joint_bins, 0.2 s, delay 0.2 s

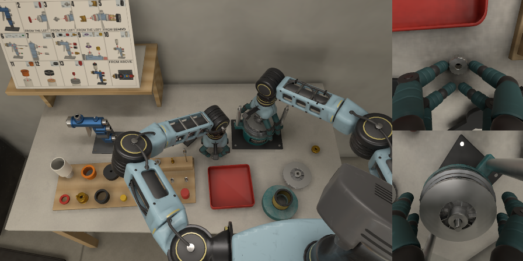R joints 89 -2 -101 51 96 -81 15, 552 22 100, 0 0 -100, 79 61 0, 112, tips 19 -72 128, 19 72 127, -19 72 128, -19 -72 128. L joints 90 41 -114 95 -93 66 146, 478 184 15, 0 0 -100, 0 100 0, 29, tips 19 24 130, 19 -22 131, -19 -10 128, -19 9 127. Torso joints 648. Base. Camera -10 200 1032, 49 5 -87, 2 -100 -4

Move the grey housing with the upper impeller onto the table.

128 128 128 128 128 128 128 254 128 134 131 128 122 131 128 122 131 128 136 131 128 128 128 128 128 128 128 88 128 127 128 128 129 128 128 127 128 128 129 129 128 128 128 128
